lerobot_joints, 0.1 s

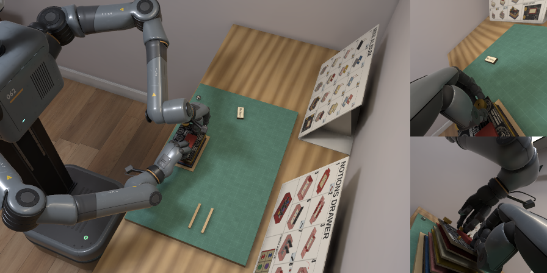R joints 72 41 -93 77 -129 -34 -149, 571 111 90, 27 76 -59, 20 55 81, 0, tips 23 44 80, 23 37 118, 6 44 75, -13 41 66. L joints 84 53 -93 101 72 -101 151, 588 213 94, 0 1 -100, -9 -100 -1, 16, tips 17 -31 123, 25 -64 125, 6 -64 124, -13 -41 63. Torso joints 637. Base. Camera 921 -566 1205, -22 55 -81, 93 38 0
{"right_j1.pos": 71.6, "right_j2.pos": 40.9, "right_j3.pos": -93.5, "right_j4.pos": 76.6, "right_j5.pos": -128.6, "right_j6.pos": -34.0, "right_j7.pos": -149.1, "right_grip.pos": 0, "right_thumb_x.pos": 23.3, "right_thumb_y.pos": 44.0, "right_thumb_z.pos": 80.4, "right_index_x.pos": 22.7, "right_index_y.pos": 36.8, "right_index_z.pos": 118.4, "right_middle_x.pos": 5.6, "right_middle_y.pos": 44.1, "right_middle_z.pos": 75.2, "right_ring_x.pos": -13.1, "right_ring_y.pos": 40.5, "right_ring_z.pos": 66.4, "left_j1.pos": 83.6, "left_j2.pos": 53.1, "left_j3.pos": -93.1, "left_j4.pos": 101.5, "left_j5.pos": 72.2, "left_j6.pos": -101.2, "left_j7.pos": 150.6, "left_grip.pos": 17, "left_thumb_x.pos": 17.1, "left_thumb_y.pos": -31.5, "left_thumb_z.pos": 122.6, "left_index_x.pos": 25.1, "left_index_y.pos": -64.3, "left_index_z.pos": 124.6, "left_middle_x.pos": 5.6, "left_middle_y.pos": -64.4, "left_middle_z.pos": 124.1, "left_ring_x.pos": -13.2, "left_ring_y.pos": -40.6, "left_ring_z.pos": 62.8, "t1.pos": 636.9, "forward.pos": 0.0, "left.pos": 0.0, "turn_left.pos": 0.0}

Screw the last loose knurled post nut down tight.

{"right_j1.pos": 71.4, "right_j2.pos": 40.0, "right_j3.pos": -93.2, "right_j4.pos": 76.0, "right_j5.pos": -128.4, "right_j6.pos": -33.7, "right_j7.pos": -149.4, "right_grip.pos": 1, "right_thumb_x.pos": 23.4, "right_thumb_y.pos": 44.6, "right_thumb_z.pos": 80.0, "right_index_x.pos": 23.7, "right_index_y.pos": 45.2, "right_index_z.pos": 122.5, "right_middle_x.pos": 5.6, "right_middle_y.pos": 43.9, "right_middle_z.pos": 75.5, "right_ring_x.pos": -12.9, "right_ring_y.pos": 40.5, "right_ring_z.pos": 66.3, "left_j1.pos": 84.0, "left_j2.pos": 60.1, "left_j3.pos": -96.6, "left_j4.pos": 110.7, "left_j5.pos": 61.0, "left_j6.pos": -91.3, "left_j7.pos": 135.1, "left_grip.pos": 2, "left_thumb_x.pos": 17.1, "left_thumb_y.pos": -38.4, "left_thumb_z.pos": 121.1, "left_index_x.pos": 25.1, "left_index_y.pos": -58.4, "left_index_z.pos": 123.5, "left_middle_x.pos": 5.6, "left_middle_y.pos": -60.4, "left_middle_z.pos": 123.0, "left_ring_x.pos": -13.2, "left_ring_y.pos": -40.6, "left_ring_z.pos": 59.8, "t1.pos": 635.6, "forward.pos": 0.0, "left.pos": 0.0, "turn_left.pos": 0.0}
